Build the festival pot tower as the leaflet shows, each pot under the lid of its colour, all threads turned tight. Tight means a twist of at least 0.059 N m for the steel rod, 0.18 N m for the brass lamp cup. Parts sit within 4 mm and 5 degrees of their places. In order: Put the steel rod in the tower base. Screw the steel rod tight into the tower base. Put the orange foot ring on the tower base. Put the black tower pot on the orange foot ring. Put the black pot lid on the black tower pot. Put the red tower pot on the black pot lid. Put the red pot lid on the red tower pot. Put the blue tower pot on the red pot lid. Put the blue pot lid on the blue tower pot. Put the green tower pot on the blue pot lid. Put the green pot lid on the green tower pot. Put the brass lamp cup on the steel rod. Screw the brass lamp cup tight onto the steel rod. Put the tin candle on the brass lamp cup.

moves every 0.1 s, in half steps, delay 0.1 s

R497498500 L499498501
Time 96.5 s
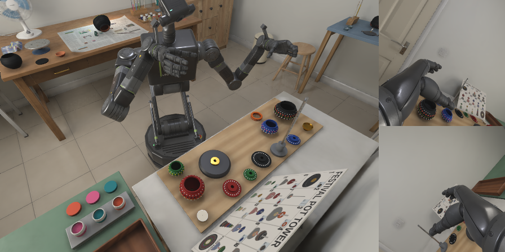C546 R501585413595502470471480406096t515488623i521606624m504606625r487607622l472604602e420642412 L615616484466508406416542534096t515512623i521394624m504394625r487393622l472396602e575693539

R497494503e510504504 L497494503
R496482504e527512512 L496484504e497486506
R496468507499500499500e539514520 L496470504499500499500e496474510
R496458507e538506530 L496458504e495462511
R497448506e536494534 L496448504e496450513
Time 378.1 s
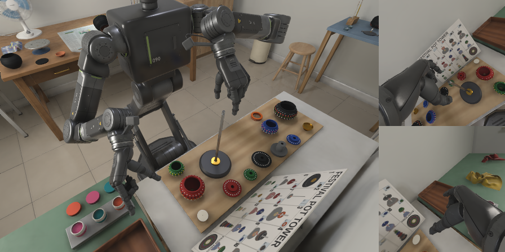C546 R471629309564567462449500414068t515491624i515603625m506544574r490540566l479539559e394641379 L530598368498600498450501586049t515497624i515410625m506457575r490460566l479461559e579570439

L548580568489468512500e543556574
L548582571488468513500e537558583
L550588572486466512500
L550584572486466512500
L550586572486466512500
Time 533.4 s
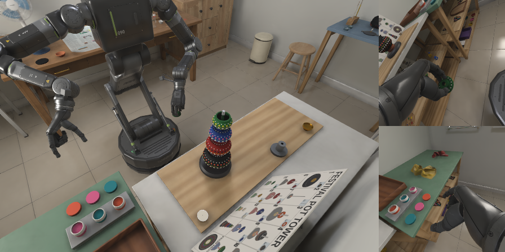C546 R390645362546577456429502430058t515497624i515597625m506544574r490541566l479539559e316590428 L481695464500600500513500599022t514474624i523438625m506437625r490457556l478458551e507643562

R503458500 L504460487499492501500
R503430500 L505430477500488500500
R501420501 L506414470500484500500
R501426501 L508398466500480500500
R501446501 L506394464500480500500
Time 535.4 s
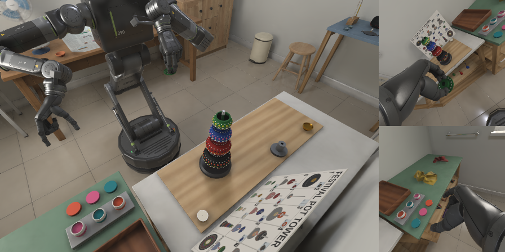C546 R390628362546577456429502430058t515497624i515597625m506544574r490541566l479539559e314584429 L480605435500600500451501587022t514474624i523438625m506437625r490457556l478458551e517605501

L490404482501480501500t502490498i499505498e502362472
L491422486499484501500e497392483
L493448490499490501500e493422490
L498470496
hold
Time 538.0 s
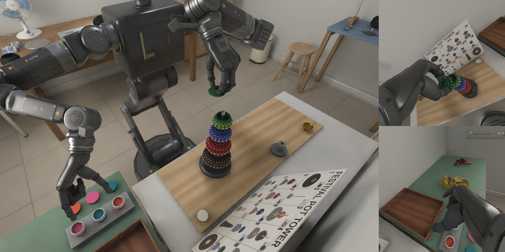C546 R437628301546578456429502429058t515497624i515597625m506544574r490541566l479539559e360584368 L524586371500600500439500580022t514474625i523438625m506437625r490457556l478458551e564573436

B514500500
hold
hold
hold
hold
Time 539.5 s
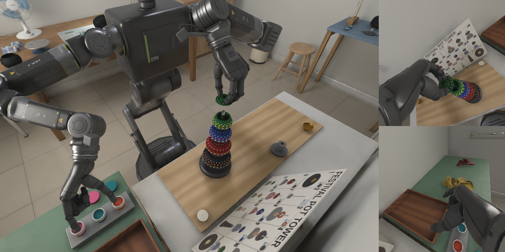C546 R441628296546577456429502429058t515497624i515597625m506544574r490541566l479539559e364584362 L528590365500600501439499580022t514474625i523438625m507437625r490457556l478458551e569573431

L503524500501500501500e504488507
L501518501
hold
hold
hold
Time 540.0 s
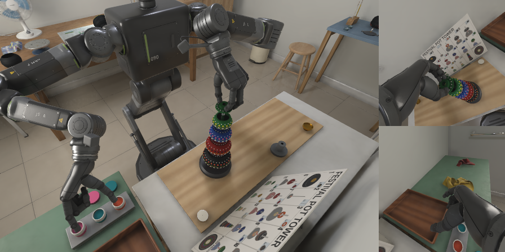C546 R441628296546577456429502429058t515497624i515597625m506544574r490541566l479539559e364584362 L528595364500600502439498580022t515474624i523438625m506437625r490457556l478458551e571571433

hold
hold
L503496503
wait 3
L502498504t500489498
L502502504
L503506503499500499500e503492503
L503510503e503482506
L503510503e504482507
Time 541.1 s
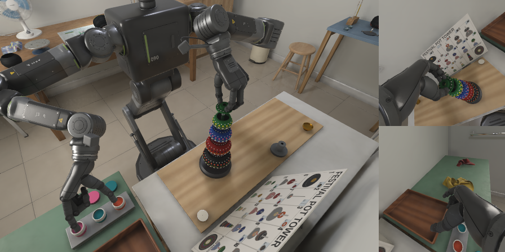C546 R441628296546577456429502429058t515497624i515597625m506544574r490541566l479539559e364584362 L529596364500600502439499580022t515474624i523438625m506437625r490457556l478458551e571571433

L502508504500500500500e503486506
L502514504e502490504
Re500498500 L500508503e502486504
L500508503e502486504
L502514504
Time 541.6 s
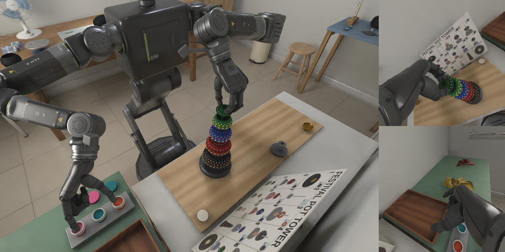C546 R441628296546577456429502429058t515497624i515597625m506544574r490541566l479539559e364583362 L529599364501600502439499580022t515474624i523438625m506437625r490457556l478458551e572567435

L501508501
L501512501
L500512503
L500510503
L502510504
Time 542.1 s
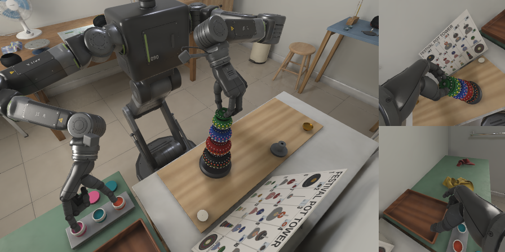C546 R441628296546577456429502429058t515497624i515597625m506544574r490541566l479539559e364583362 L529602364500600502439499579022t515474624i523438625m506437625r490457556l478458551e572568435

L503510503
L500510503t499489497i500504499
L500506503
hold
hold
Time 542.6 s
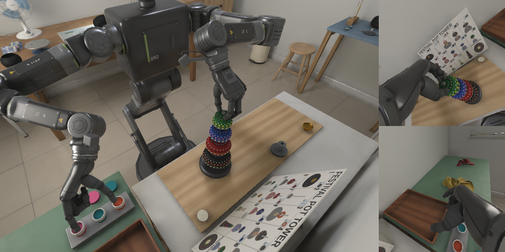C546 R441628296546577456429502429058t515497624i515597625m506544574r490541566l479539559e364583362 L529604364500600502439499579021t514474624i524438625m506437625r490457556l478458551e573569435

L501498501500502500500t501492498i499503499m500504498
Lt500497500i500501500m500501500
Lt500501500i500499500m500499500
Lt500501500m500499500
L502496504t500502500i500498500m500498500
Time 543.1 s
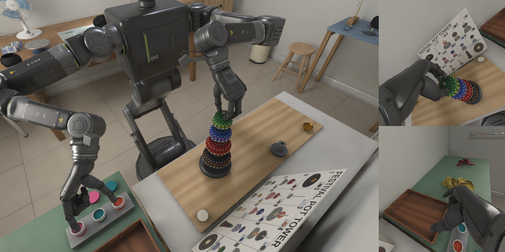C546 R441628296546577456429502429058t515497624i515597625m506544574r490541566l479539559e364583362 L529604364500600502440499580024t514475624i524437625m506436625r490457556l478458551e573570436

L502492504t500502500i500497500m500497500
L500476503t500505500i500492500m500493500r500501501l500501501
L500462503500498500500t501510500i500487500m500488500r500501504l501502503
L504448504t501514500i500483500m500484500l500502505
L514452508500496500500t501511500i500486500m500486500r500501507l500501503
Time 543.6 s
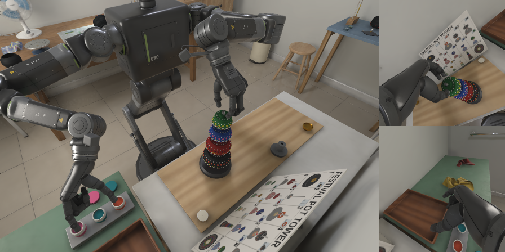C546 R441628296546577456429502429058t515497624i515597625m506544574r490541566l479539559e364583362 L529600364500600502439499580042t514483624i524426625m506426625r490459559l479460553e572568435

L533474518500492500500l500500502
L553506526500488500500r500501505l500500502
L576536536500484500500r500500502e541518553
L592550543497482500500r500500502
L600558548499478499500r500500501l501500502
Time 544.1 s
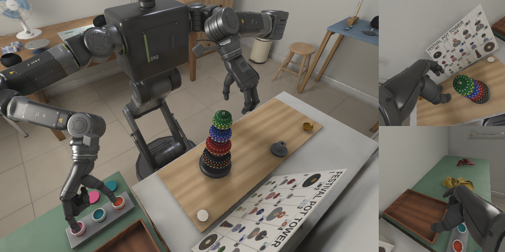C546 R441628296546577456429502429058t515497624i515597625m506544574r490541566l479539559e364584362 L540599369500600502433499574062t515492624i524415625m506415625r490460565l478461557e577567441

L600560548500478500500
L600560546500478500500
L600558546500478500500l500500501
L600560548499478499500e526528574
L602560550499478499500e523524577
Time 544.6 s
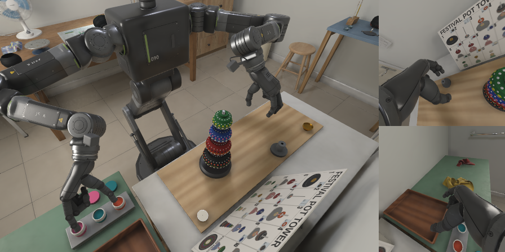C546 R441628296546577456429502429058t515497624i515597625m506544574r490541566l479539559e364584362 L564614380500600501421499561062t515492624i524415625m506415625r490460566l479461559e587576459

L603560548499478499500
L602558547500478500500
L602560547500478500500
L602560547500478500500
L603560548499478499500e503516555
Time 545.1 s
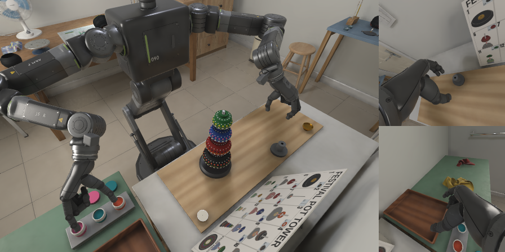C546 R441628296546577456429502429058t515497624i515597625m506544574r490541566l479539559e364584362 L589629391500600501411500545062t515492624i524415625m506415625r490460566l479461559e591582476

L600558548499478499500
L602558547499478499500
L599562547500478500500
L602560547500478500500
L602560547499478499500
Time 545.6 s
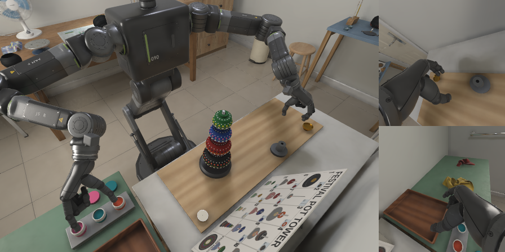C546 R441628297546577456429502429058t515497624i515597625m506544574r490541566l479539559e364583362 L613643401500600501404500528062t515492624i524415625m506415625r490460566l479461559e591587487

L603560548499478499500e499512513
L602560547499478499500
L594554543499480499500
L584548539499482499500
L567538531499486499500
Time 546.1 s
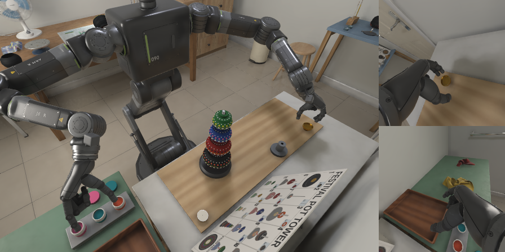C546 R441628297546577456429502429058t515497624i515597625m506544574r490541566l479539559e364584362 L637658412500600500401500511062t515492624i524415625m506415625r490460566l479461559e591591490

L546526522499490499500
L523512511500494500500
hold
L500498500
hold
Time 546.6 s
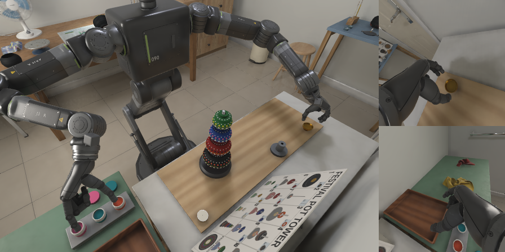C546 R441628297546577456429502429058t515497624i515597625m506544574r490541566l479539559e364584362 L646663416500600500400500505062t515492624i524415625m506415625r490460566l479461559e590593488

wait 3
L499500499
hold
L499498499
hold
hold
L499514501t501497500i500502500m500501500
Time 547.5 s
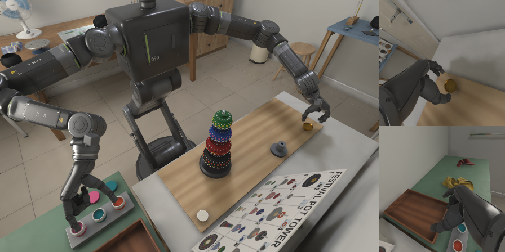C546 R441628297546577456429502429058t515497624i515597625m506544574r490541566l479539559e364584362 L645663415500600500400500505062t515492624i524415625m506415625r490460566l479461559e590594487

L497530500t501493500i499504500m500503500r500500498l500500499
L497542500t500498500i500502500m500501500r500500499l501500500
L499538499t500501500i500499500r500500501l500500501
L500534500i500498500r500500501
L499530501i500499500e497508489
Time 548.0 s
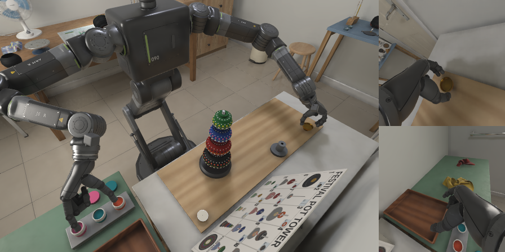C546 R441628297546577456429502429058t515497624i515597625m506544574r490541566l479539559e364584362 L645670415500600500400500505057t515489624i524417625m506416625r490460566l479461559e590597486

L500518503
hold
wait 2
Lt500497500i500503500m500503500
Lt500495500i500505500m500505500
Li500505500
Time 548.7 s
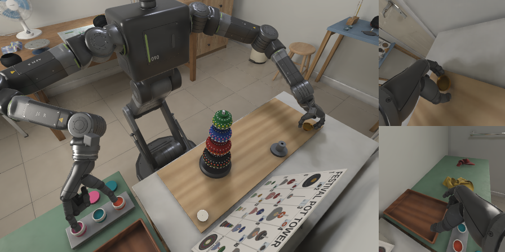C546 R441628297546577456429502429058t515497624i515597625m506544574r490541566l479539559e364584362 L645674415500600500400500505058t515489624i524417625m506417625r490460566l478461560e589598484

Lt500496500i500505500m500505500
Lt500496500i500505500m500505500
Lt500496500i500505500m500505500
Lt500496500i500505500m500505500
Lt500496500i500505500m500499500
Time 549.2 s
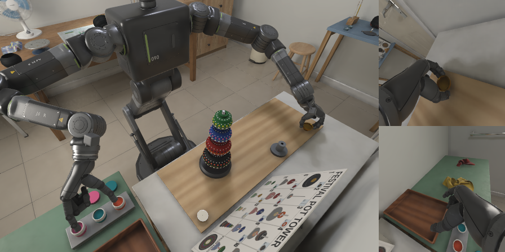C546 R441628297546577456429502429058t515497624i515597625m506544574r490541566l479539559e364584362 L645674415500600500400500505043t515483624i524425625m506424625r490460566l478461560e589598484

Lt500498500i500501500m500501500
Lt500494499i500502499m500503499r500500498l501500498
Lt501489498i499504499m500506499r500500497
Lt501488498i499505499r500500497l501500497
Lt501488498i499506499m500506498r500500497l501500497
L500488500i499507499r500500497
L500472500r500500497l500500498
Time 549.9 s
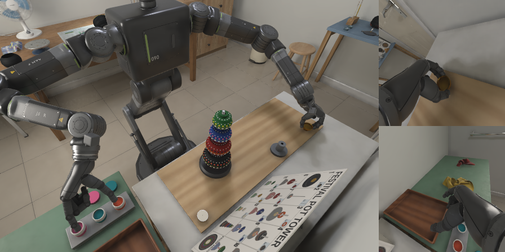C546 R441628297546577456429502429058t515497624i515597625m506544574r490541566l479539559e364584362 L645674415500600500400500505040t515481624i524427625m506426625r490460562l479461556e589598484

L497450500r500500497l500500498
L490436499
L474428492t500488498m500506499r500499497l500499498
L453428480500504500500
L431428471500506500500
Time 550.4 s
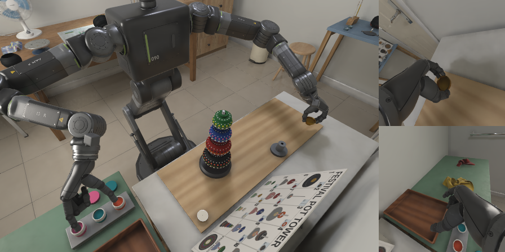C546 R441628297546577456429502429058t515497624i515597625m506544574r490541566l479539559e364584362 L642661414500600500400500505040t515481624i523427625m506426625r490460558l479460553e590594487

L416430464500508500500r499499498l500499498e506474503
L408432460500508500500e504476496
L407434461500508500500e504476487
L406434460501508501500i500506499r500498499l500499499
L406436460501508501500
